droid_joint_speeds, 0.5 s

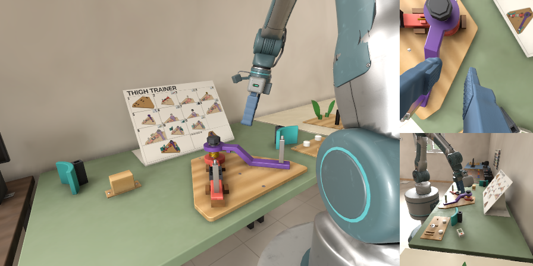R joints 16 15 110 17 52 99, 523 -81 141, 13 20 -97, 82 -58 -1, 38. Torso joints 20. Base. Camera -110 261 321, 92 -24 -29, -27 -96 -7

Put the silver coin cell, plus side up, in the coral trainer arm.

[0.67, 0.30, -0.31, 0.40, 0.45, -1.01, 0.57, 0.000, 0.000, 0.000, 0.000]
